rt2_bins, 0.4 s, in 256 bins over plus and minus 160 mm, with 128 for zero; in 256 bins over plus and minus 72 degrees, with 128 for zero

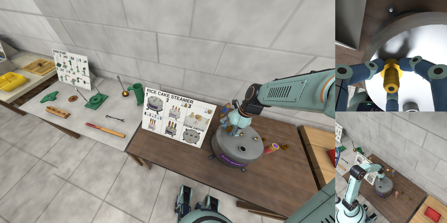R 413 20 188, -1 1 -100, -22 -98 0, 23, tips 0 -19 145, 18 10 146, -16 12 146. Base. Camera 45 235 723, 56 20 -81, 34 -94 0

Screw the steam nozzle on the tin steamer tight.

0 129 128 129 127 128 77 239 128 128 128 127 129 128 127 126 129 128 128 128
